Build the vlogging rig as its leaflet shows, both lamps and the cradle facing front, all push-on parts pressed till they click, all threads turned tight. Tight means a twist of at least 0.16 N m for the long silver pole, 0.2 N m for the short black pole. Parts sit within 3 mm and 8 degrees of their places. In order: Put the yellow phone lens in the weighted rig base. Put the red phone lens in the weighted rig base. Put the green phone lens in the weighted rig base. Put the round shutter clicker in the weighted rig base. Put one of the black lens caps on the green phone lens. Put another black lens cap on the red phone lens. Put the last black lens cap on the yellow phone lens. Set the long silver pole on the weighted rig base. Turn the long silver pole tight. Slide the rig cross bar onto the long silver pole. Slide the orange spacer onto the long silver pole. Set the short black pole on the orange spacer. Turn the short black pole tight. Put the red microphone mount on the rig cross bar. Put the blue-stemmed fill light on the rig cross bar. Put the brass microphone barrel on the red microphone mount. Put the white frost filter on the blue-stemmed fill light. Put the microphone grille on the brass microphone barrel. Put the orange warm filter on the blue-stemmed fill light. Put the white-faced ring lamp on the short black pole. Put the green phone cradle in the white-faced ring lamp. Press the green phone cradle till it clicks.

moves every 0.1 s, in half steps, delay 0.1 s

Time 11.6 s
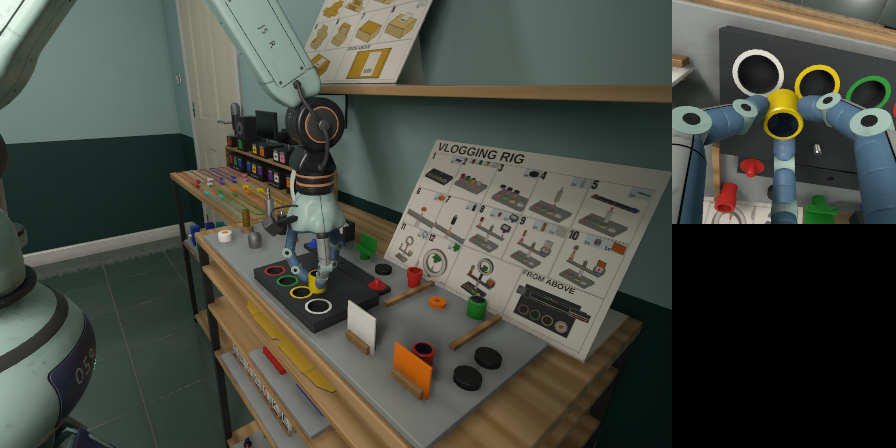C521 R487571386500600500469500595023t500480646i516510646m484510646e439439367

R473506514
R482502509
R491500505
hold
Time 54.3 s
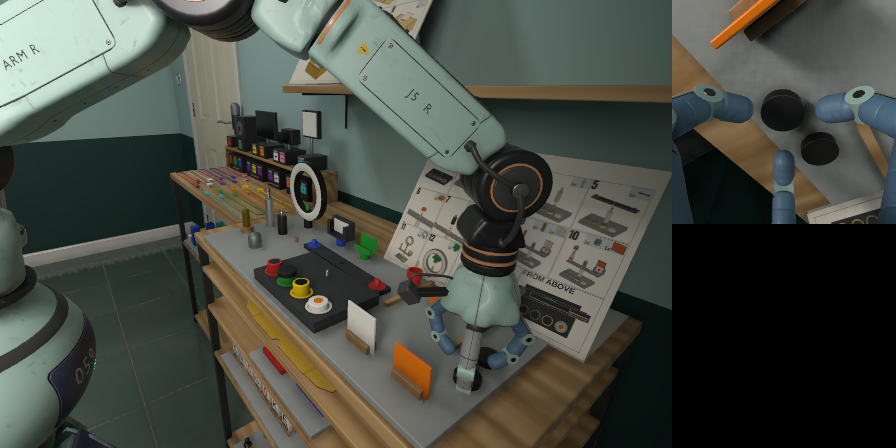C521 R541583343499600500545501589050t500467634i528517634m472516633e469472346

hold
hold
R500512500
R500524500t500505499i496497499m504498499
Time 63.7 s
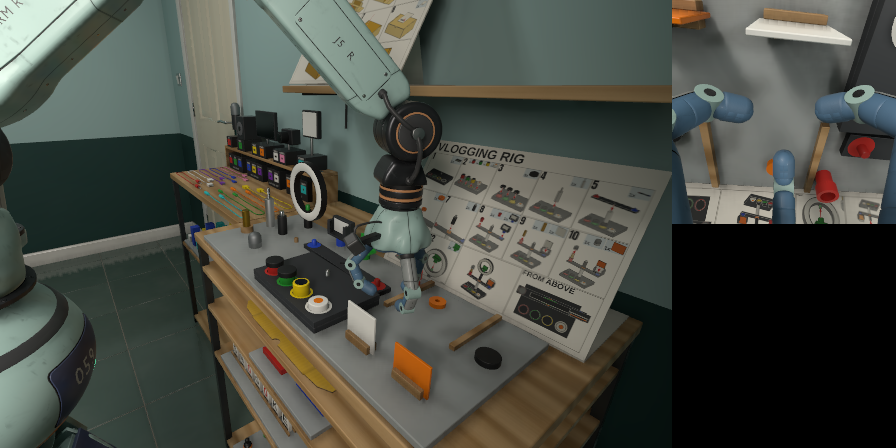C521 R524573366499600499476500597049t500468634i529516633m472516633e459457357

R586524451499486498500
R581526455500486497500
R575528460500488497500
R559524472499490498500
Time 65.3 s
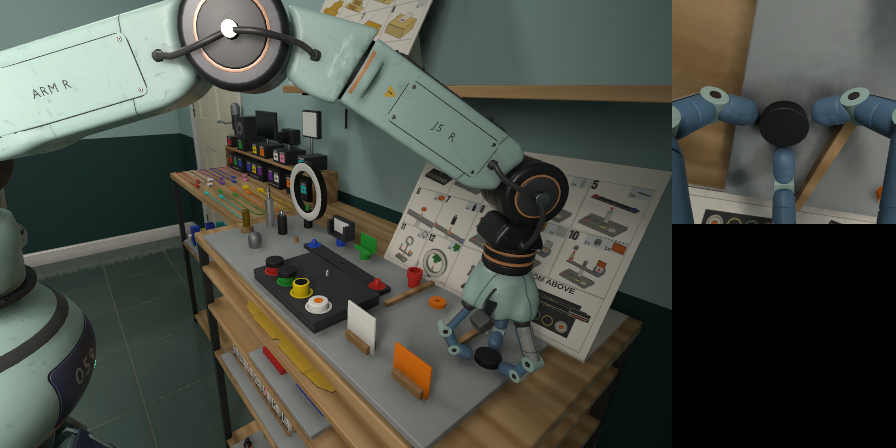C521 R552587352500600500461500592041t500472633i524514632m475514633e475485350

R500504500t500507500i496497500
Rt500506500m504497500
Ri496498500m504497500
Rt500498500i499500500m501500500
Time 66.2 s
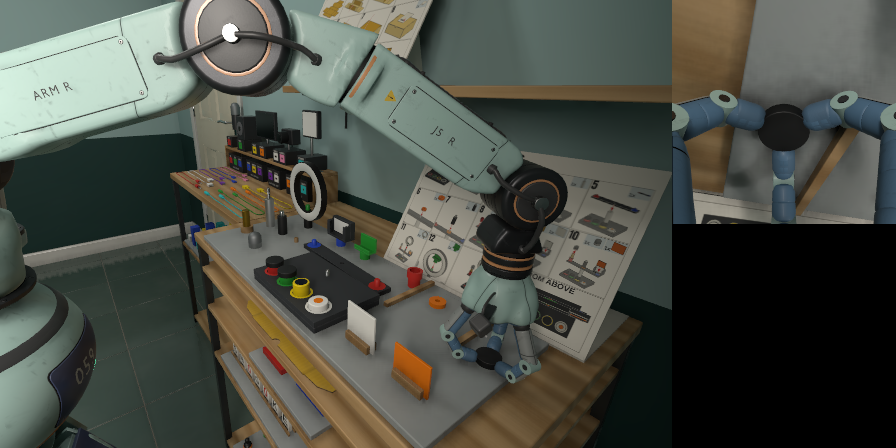C521 R552588352500600500461500592030t500477631i520511631m480511631e475485350

R498462501
R491440505
R480424510
R460422521
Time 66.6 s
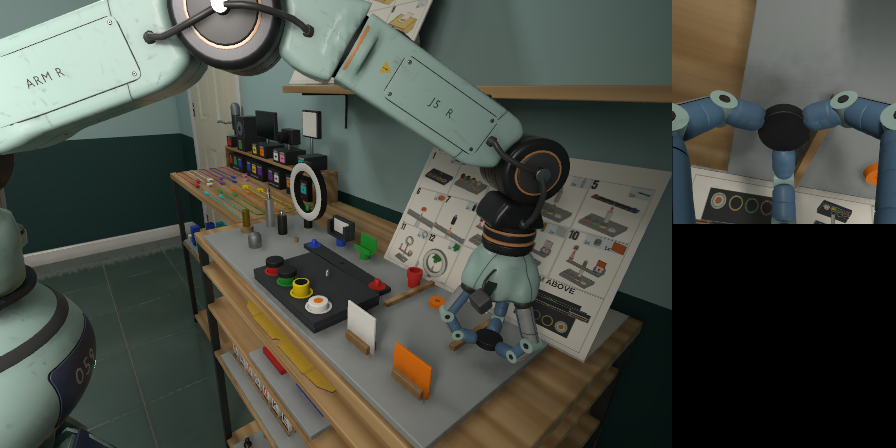C521 R550575353500600500461500592030t500477632i520511631m480511631e471476351

R444432528
R430450537
R419470542
R414486546
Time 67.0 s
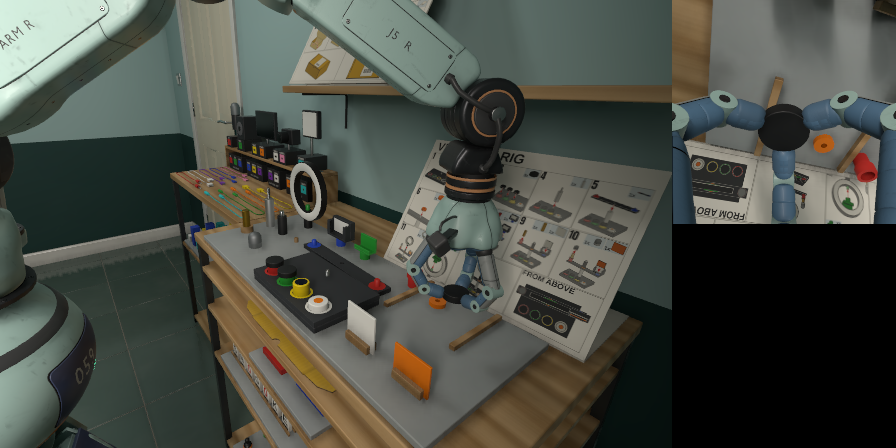C521 R535564361500600500461500592030t500477632i520511631m480511631e460457355

R411498546
R413508544
R411514546
R413518544i481488486
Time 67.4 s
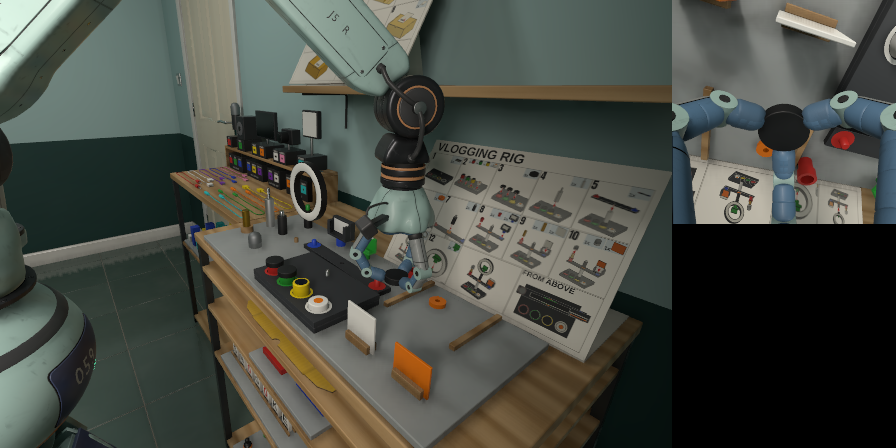C521 R515565371500600500461500592030t500477632i520511631m480511631e450446359

R416522545
R417524544
R417526544
R422524540
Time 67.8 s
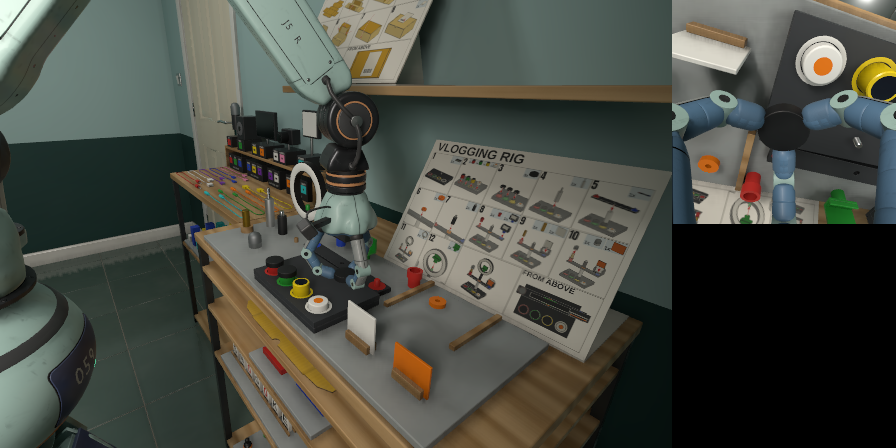C521 R497571381500600500461500592030t500477632i520511631m480511631e443441364

R431522535
R448516528
R463510521
R475506514
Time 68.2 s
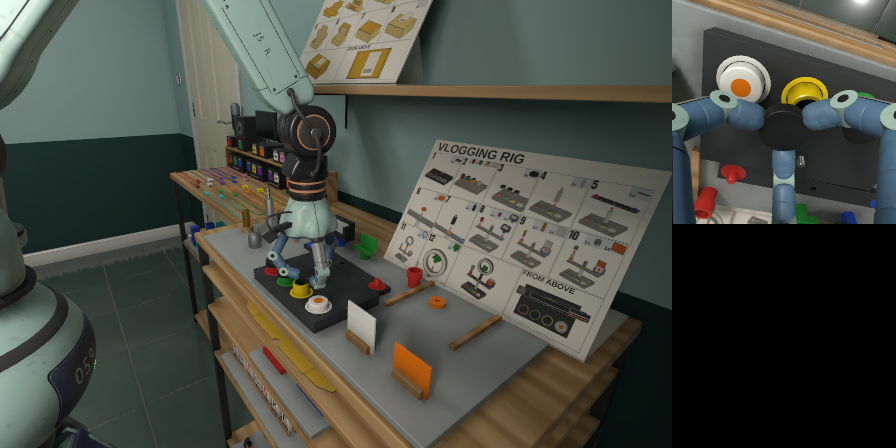C521 R485574387500600500461500592030t500477632i520511631m480511631e439440367

R482504509
hold
R498500501
hold
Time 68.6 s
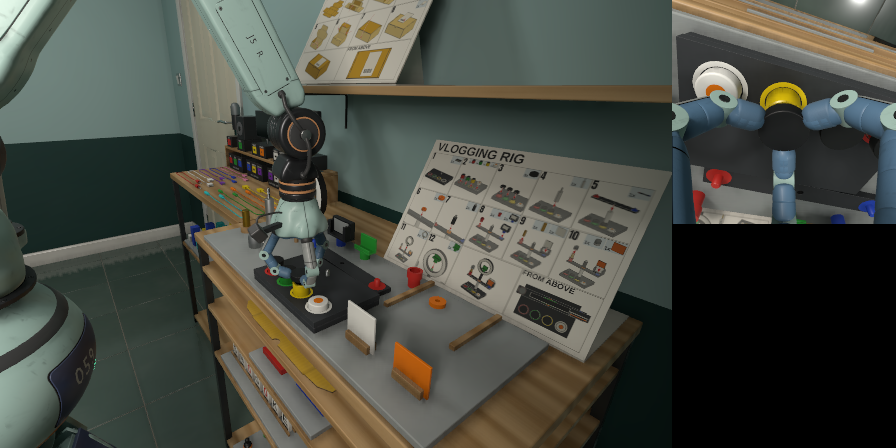C521 R482574388500600500461500592030t500477632i520511631m480511631e438439368

hold
R500502500498500501500
R500506500497500502500
R502510499
R500510500
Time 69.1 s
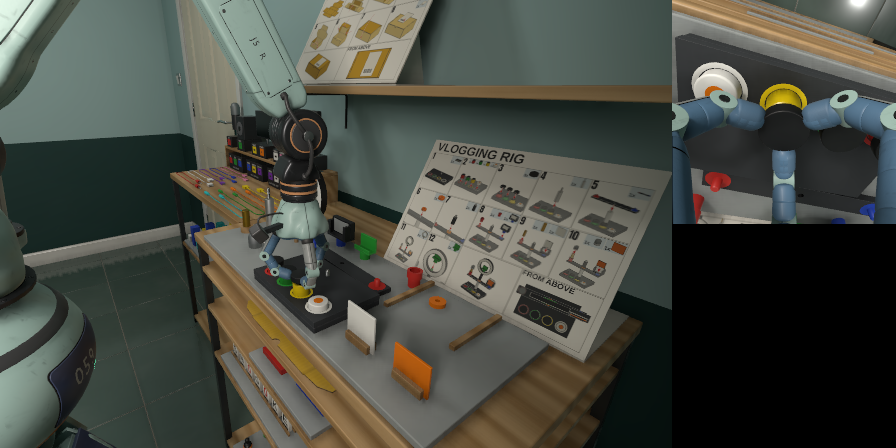C521 R482576388499600499461501592030t500477632i520511631m480511631e440440369

R500510500
R500510500i480488485m518489487
R500510500
R500510500
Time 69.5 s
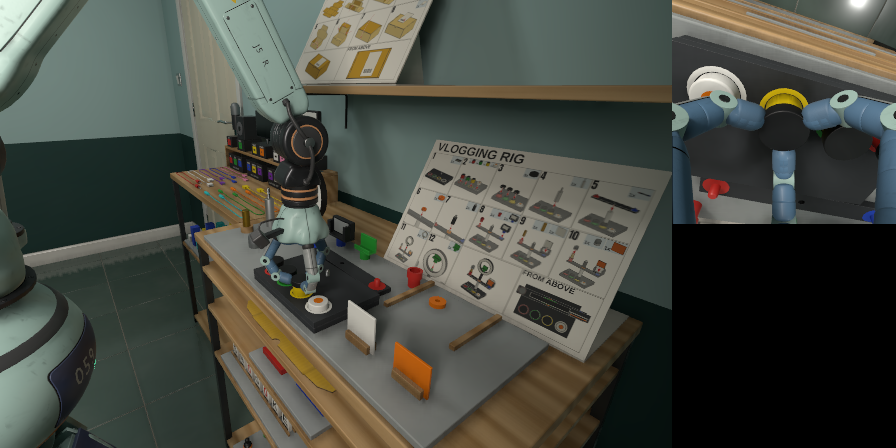C521 R482578388499600499461501592030t500477632i520511631m480511631e441441369

hold
R500500500
hold
hold
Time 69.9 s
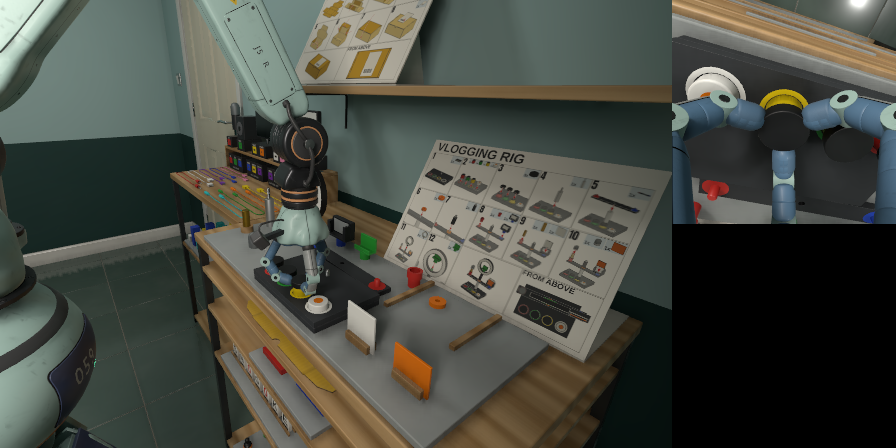C521 R482578388499600499461501592030t500477632i520511631m480511631e441441369

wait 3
R500506500t500518489i477485481m522486483
R500512500t500525481i469481468m530482470
R500518500t500526480i468481466m531481468
R500524500498500501500i468480466
R500524500t500525482i468482469m531483470
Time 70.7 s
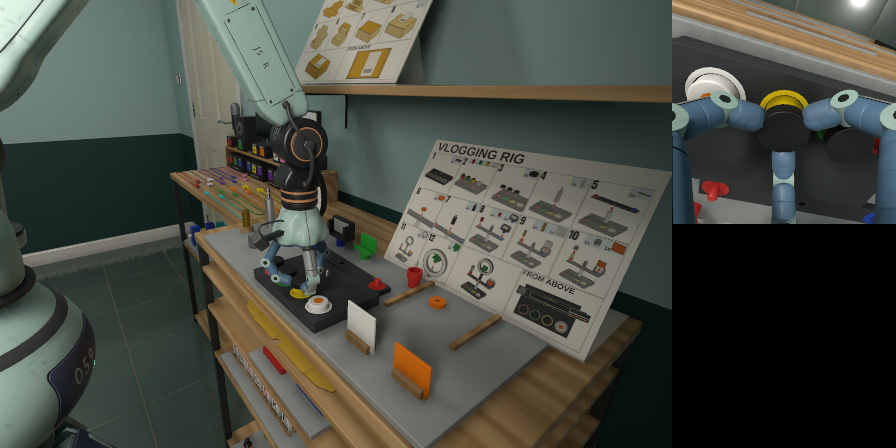C521 R482579388499600499461501592028t500478630i520510629m481510629e442443370

R500522500i468483473m531484473
R500522500
hold
hold
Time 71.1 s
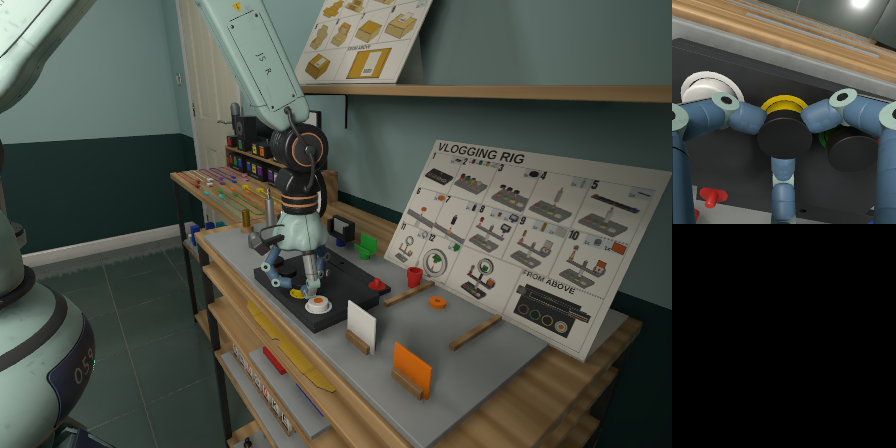C521 R482580388499600498461501592027t500479628i520510628m481510627e443443370

R498512501t500518490i473486482m525486483
R498506501t500507497i489494496m511494496
R498506501t500499499i499499500m501499500
Rt500498499i501500499m499501499
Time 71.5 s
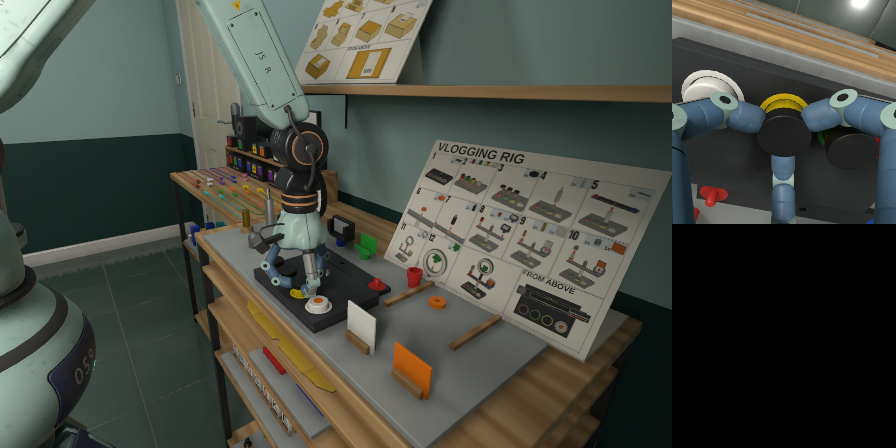C521 R482580388499600498461501592030t500477629i521510630m481510629e442443370

Rt500496499i502501499m498502499
Rt500493503i505504502m494504502
Rt500492504i506506503m493505504
Rt500495503i505505503m493505504
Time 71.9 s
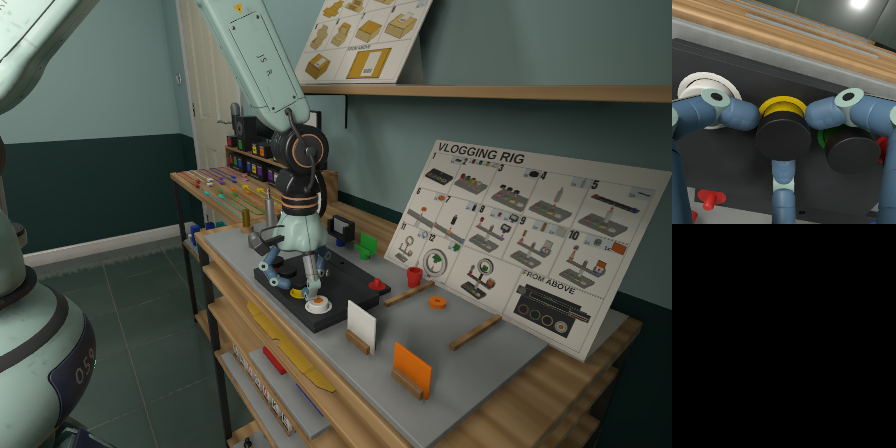C521 R482581388498600498461501592041t500471630i525513630m476514630e443443370

Rt500496503i502503502m497502503
R502502499t500497502
R502496499
R500478500
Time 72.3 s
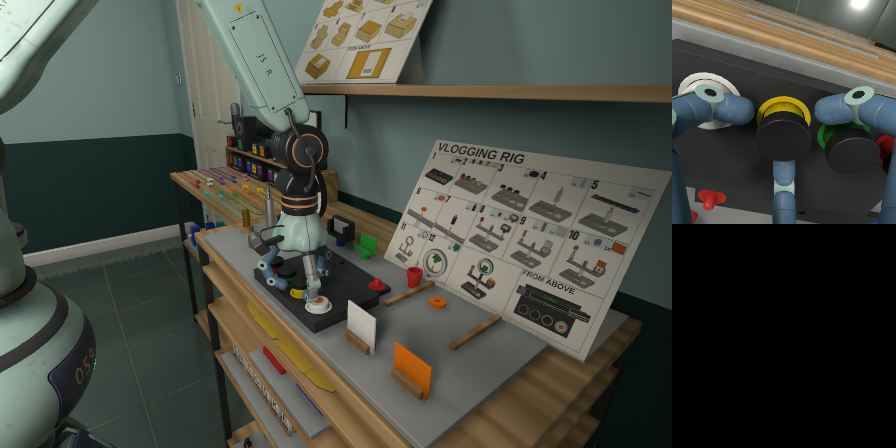C521 R482580388499600498461501592048t500468633i528516632m472516633e442443370

R498458507500498500500
R494440525500494500500t500501500
R487432548500490500500
R481440573500488500500
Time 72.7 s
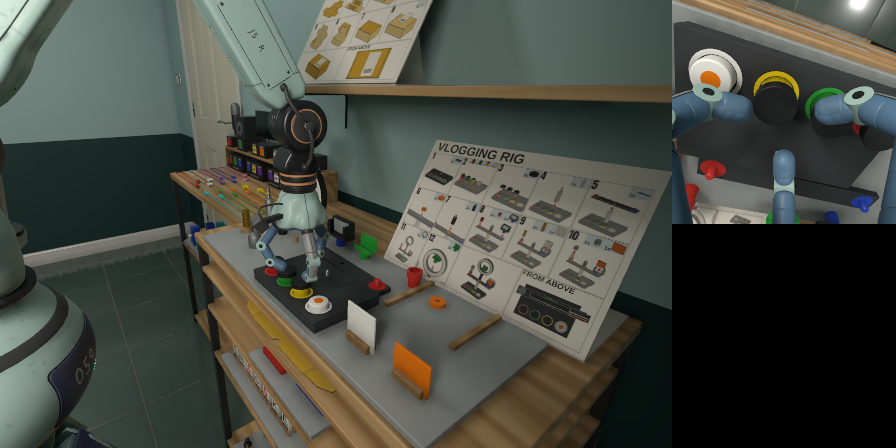C521 R481568394499600498457501590048t500468633i528516632m472516633e434437369

R477454588501486502500t500505500i496497500m504498500
R475466595501486502500
R472472598501488502500
R472478598500488500500m502499500
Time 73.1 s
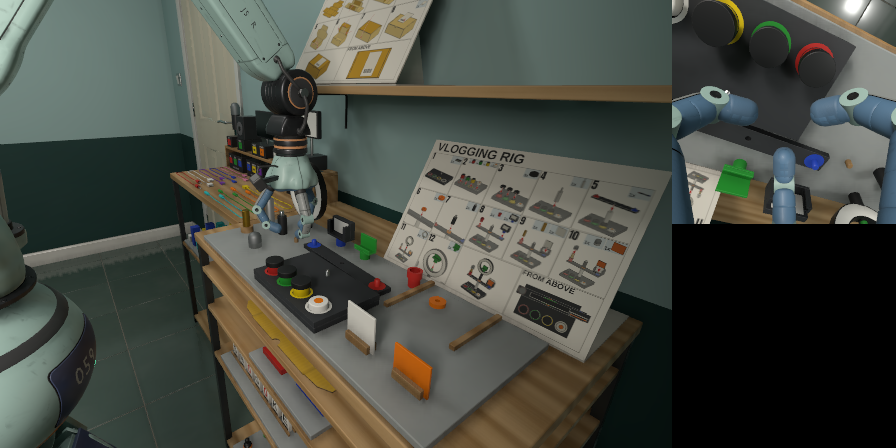C521 R475560414499600498448501585040t500472633i524514632m476514633e429436375

R473482599500488500500
R470486602503490500500
R470488599503490500500
R469490600501488502500
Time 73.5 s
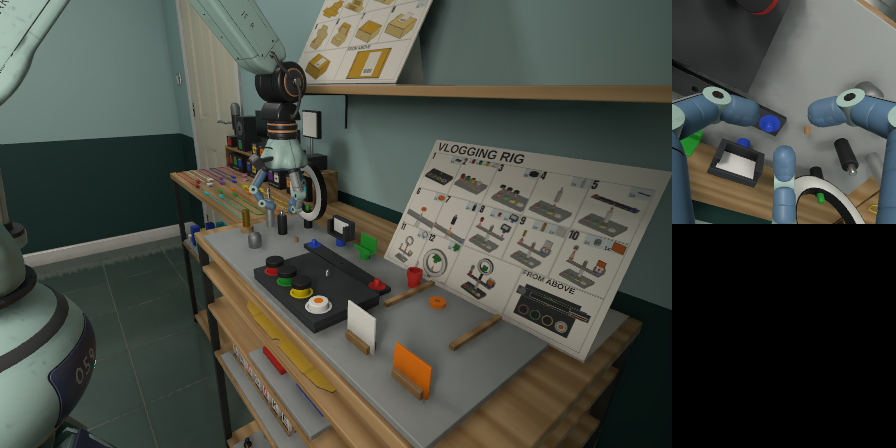C521 R469556436499600498441501581039t500472633i524513632m477514633e427438385

R469492600501490502500
R470494602503490500500
R470496599503490500500
R467500598502490499500
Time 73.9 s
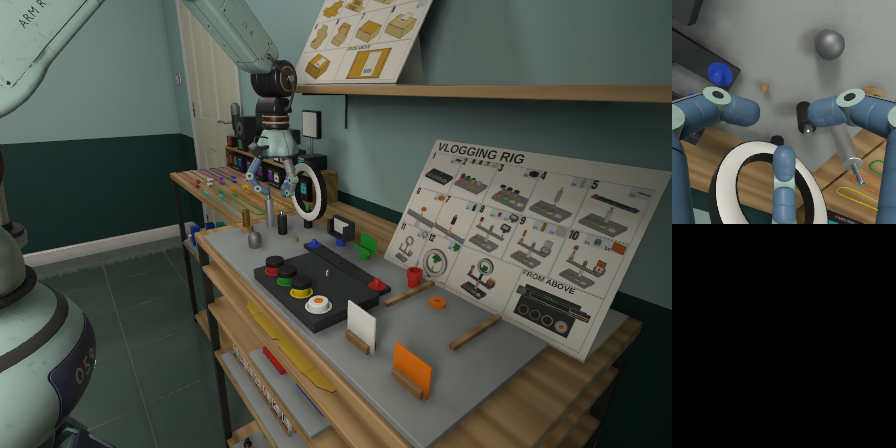C521 R462555458499600498435501576039t500472633i524513632m477514633e426445396

R467502598502492499500
R467504591503494500500
R470506579
R475506560
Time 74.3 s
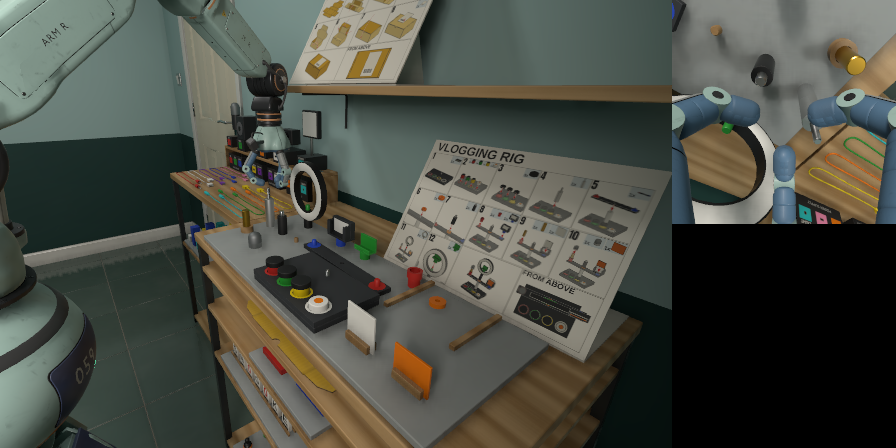C521 R455555478499600498431501573039t500472633i524513632m477514633e423454408

R481508540
R486510524
R491510512
R495506504
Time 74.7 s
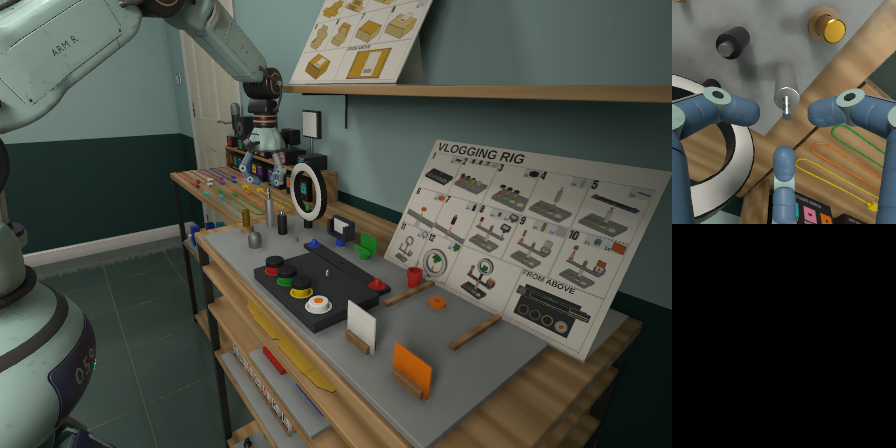C521 R452557484499600499432500573039t500472633i524513632m477514633e422457412

hold
hold
R500516500
R500532500
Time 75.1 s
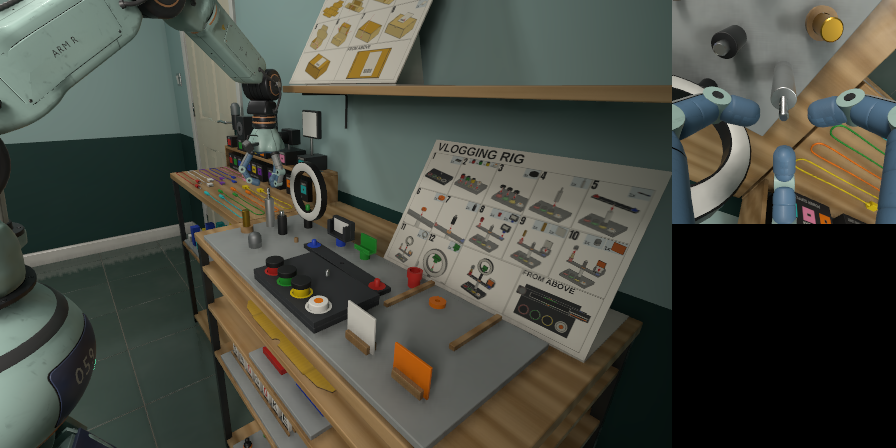C521 R452559484499600499431500573039t500472633i524513632m477514633e422458412

R501544502
R501548502
R500546500
R500534500t500505500i496498501m504497500
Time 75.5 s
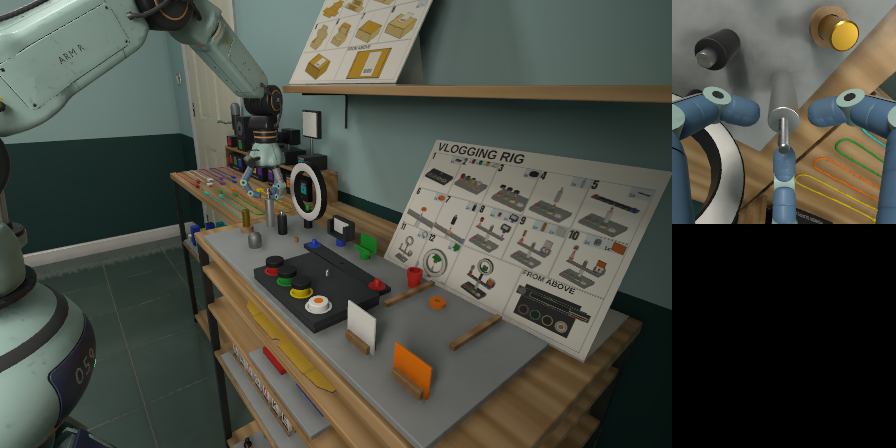C521 R452569484499600499431500573039t500472633i524513632m477514633e424462415

R500526500
R502520499i496498500m504497500
Rt500503500i495497500m505497500
R500502500t500503500i495497500m505498500
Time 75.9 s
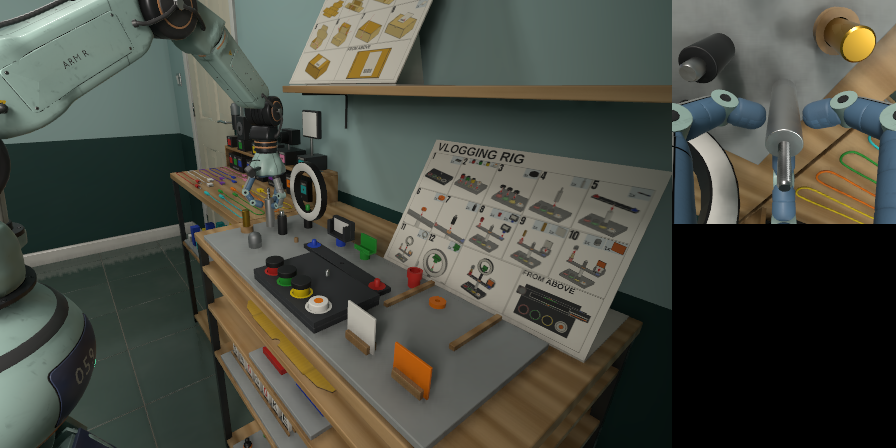C521 R452573484499600499431500573028t500477633i519511633m481511633e424464416

Rt500503500i495497500m505498500
Rt500504500i495497500m505497500
Rt500504499i499500499m500500499
Rt500501499i496498498m503498498
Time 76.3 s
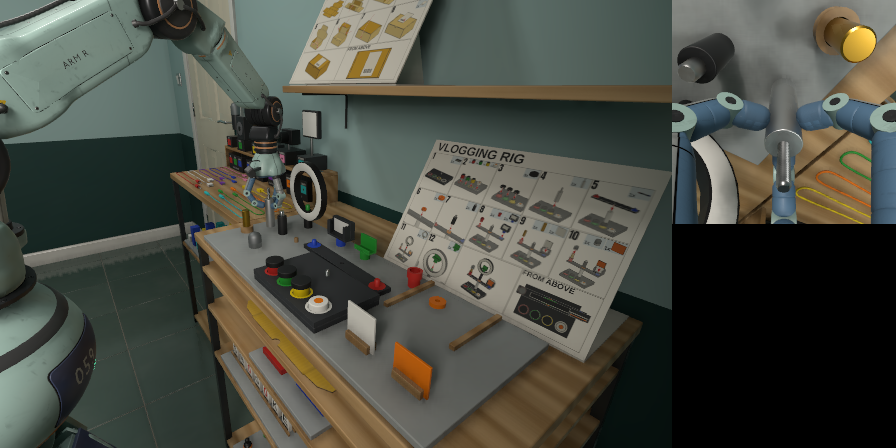C521 R452573484499600499432500573022t500481634i516509634m484509634e424464416

Rt500504496i491495494m509495494
Rt500507494i486492490m514492490
R500496500t500509494i486492490m515492490
R500480500500498500500
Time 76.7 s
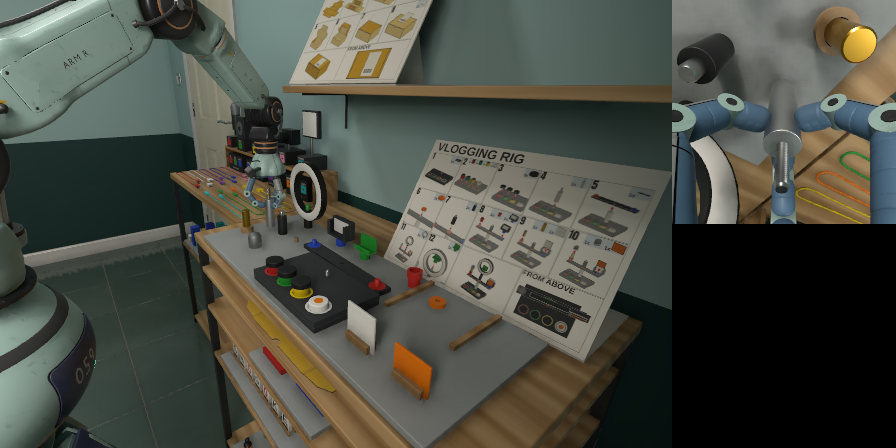C521 R452573484499600499432500573019t500481632i515508632m485508632e424464416

R500460497m514493491
R504436489500494500500
R510422474500486500500
R521420456500480500500
